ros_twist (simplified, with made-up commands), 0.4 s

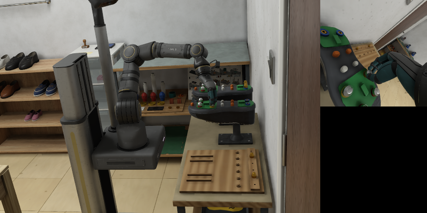R 421 2 198, 0 0 -100, 33 -94 0, 8, tips 13 28 104, 20 48 105, 5 49 106. Base. Camera 515 -1448 790, -20 90 -38, 98 17 -11

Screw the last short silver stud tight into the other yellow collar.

twist: {linear: {x: 0.000, y: 0.001, z: 0.003}, angular: {x: 0.01, y: -0.01, z: -0.06}}
gripper: {position: 0.000}
thumb: {thumb_x: 0.000, thumb_y: -0.004, thumb_z: 0.002}
index: {index_x: 0.000, index_y: 0.001, index_z: 0.002}
middle: {middle_x: 0.000, middle_y: 0.000, middle_z: 0.000}
cmd_vel: {linear: {x: 0.000, y: 0.000}, angular: {z: 0.000}}
